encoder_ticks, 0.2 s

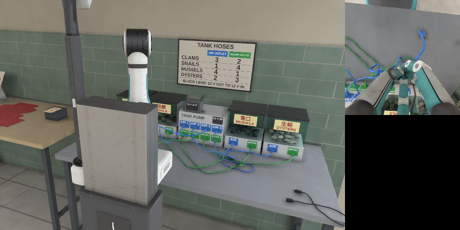R joints -26 -4 126 0 58 -15, 398 170 230, 0 0 -100, 75 66 0, 0, tips 0 -4 148, 10 -6 144, 8 10 145, -1 7 149, -9 0 149. Torso joints 619. Base. Camera -838 -469 751, 88 32 -34, 35 -94 2
1748,2002,3480,2050,2712,1880,0,0,-4,148,10,-6,144,8,10,145,-1,7,149,-9,0,149,619,0,0,2048

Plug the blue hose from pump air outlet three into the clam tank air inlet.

1777,2027,3522,2054,2640,1905,27,0,21,130,-13,4,126,-9,-12,126,17,-23,123,25,7,122,619,0,0,2048
